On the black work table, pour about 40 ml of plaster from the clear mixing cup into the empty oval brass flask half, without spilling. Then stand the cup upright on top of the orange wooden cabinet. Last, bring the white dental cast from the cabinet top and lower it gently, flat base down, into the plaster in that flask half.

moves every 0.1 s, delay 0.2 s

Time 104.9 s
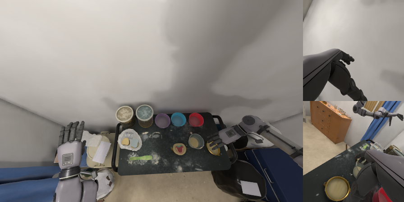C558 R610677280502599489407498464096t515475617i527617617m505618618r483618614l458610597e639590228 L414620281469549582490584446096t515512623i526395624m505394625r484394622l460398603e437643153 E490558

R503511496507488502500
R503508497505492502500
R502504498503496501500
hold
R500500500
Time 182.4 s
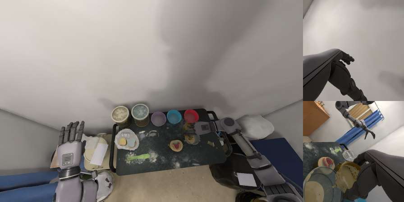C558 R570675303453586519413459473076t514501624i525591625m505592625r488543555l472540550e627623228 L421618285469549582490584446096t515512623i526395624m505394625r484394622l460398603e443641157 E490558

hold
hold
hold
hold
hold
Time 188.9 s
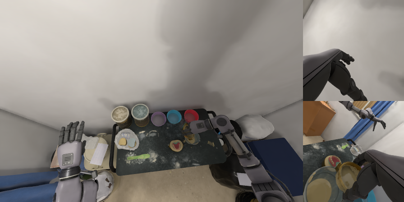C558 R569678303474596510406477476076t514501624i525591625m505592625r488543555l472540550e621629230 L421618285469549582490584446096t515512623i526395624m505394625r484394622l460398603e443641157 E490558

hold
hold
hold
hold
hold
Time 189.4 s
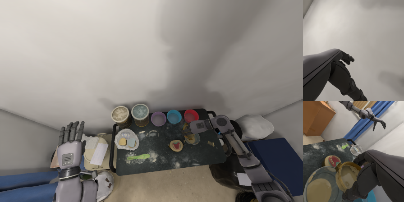C558 R569678303474596510406477476076t515501624i525591625m505592625r488543555l472540550e621629230 L421618285469549582490584446096t515512623i526395624m505394625r484394622l460398603e443641157 E490558

hold
hold
hold
hold
hold
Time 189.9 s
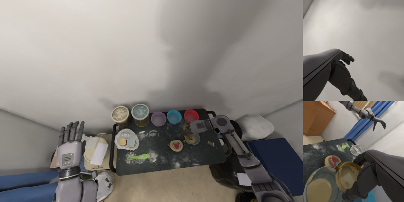C558 R569678303474596510406477476076t515501624i525591625m505592625r488543555l472540550e621629230 L421618285469549582490584446096t515512623i526395624m505394625r484394622l460398603e443641157 E490558

hold
hold
hold
hold
hold
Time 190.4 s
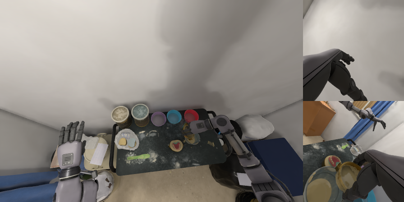C558 R569678303474596510406477476076t515501624i525591625m505592625r488543555l472540550e621629230 L421618285469549582490584446096t515512623i526395624m505394625r484394622l460398603e443641157 E490558

hold
hold
hold
hold
hold
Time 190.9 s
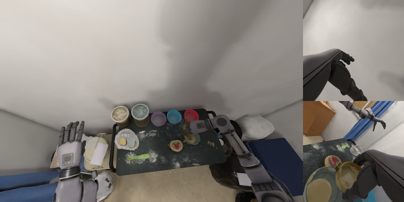C558 R569678303474596510406477476076t515501624i525591625m505592625r488543555l472540550e621629230 L421618285469549582490584446096t515512623i526395624m505394625r484394622l460398603e443641157 E490558

hold
hold
hold
hold
hold
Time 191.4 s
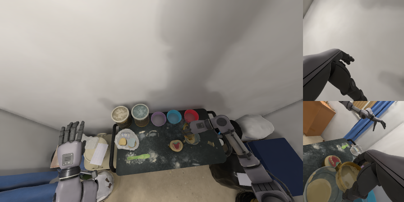C558 R569678303474596510406477476076t515501624i525591625m505592625r488543555l472540550e621629230 L421618285469549582490584446096t515512623i526395624m505394625r484394622l460398603e443641157 E490558

hold
hold
hold
hold
hold
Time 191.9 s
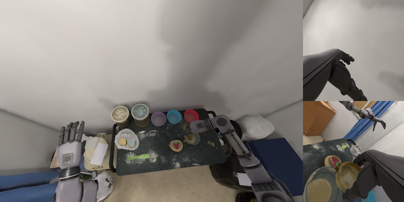C558 R569678303474596510406477476076t515501624i525591625m505592625r488543555l472540550e621629230 L421618285469549582490584446096t515512623i526395624m505394625r484394622l460398603e443641157 E490558

hold
hold
R500498501499500497500
R500498501498500495500t504534497
R499497501497500493500
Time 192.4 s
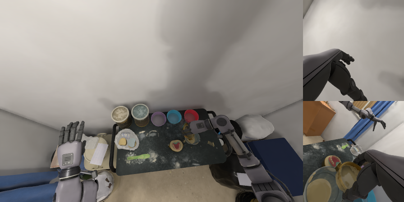C558 R569677303475596510405478476076t515501624i525591625m505592625r488543555l472540550e620629230 L421618285469549582490584446096t515512623i526395624m505394625r484394622l460398603e443641157 E490558

R500496500496499491500
R503494500496499489500
R509494498496498488500
R522494494496495490500
R536495490497491493500
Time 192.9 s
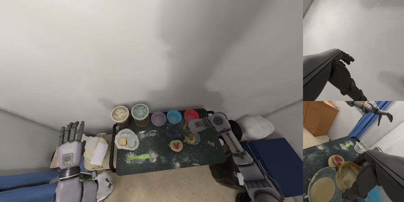C558 R571676303492600503403493475076t516501624i525591625m505592625r488543555l472540550e616633233 L421618285469549582490584446096t515512623i526395624m505394625r484394622l460398603e443641157 E490558

R544496487499490496500t501534497
R546497486500490498500
R545497486500490499500
R545497487500490500500
R545498488499490499500
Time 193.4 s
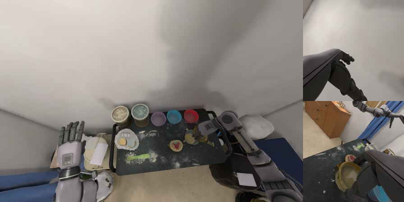C558 R592674297499600501409499459076t515501624i525591625m505592625r488543555l472540550e631618232 L421618285469549582489584446096t515512623i526395624m505394625r484394622l460398603e443641157 E490558

R544502488499490499500
R536514489500492499500
R528526492500494499500
R515538495
R505542498
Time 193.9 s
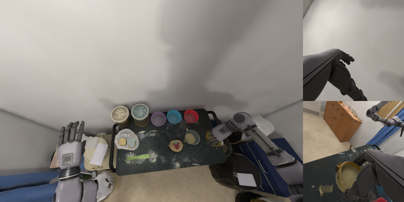C558 R613680291500600500416500446076t515501624i525591625m505592625r488543555l472540550e636610231 L421618285469549582490584446096t515512623i526395624m505394625r484394622l460398603e443641157 E490558

R499541500
R499534501
R500524501
R500516501
R500508501
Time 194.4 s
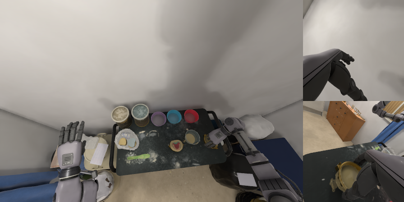C558 R614699290499600499416499445076t515501624i525591625m505592625r488543555l472540550e624626232 L421618285469549582490584446096t515512623i526395624m505394625r484394622l460398603e443641157 E490558

hold
R500499500500499500500
hold
hold
hold
